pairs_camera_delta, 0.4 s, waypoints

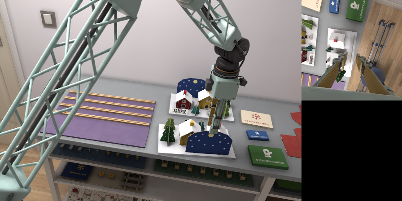R 254 98 1074, -5 82 57, -4 57 -82, 39. Camera 857, 5 -82 -57

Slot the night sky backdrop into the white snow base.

position x=-14 y=-53 z=+2 rotation rx=-0.3 ry=+0.0 rz=+0.0 grip=+68
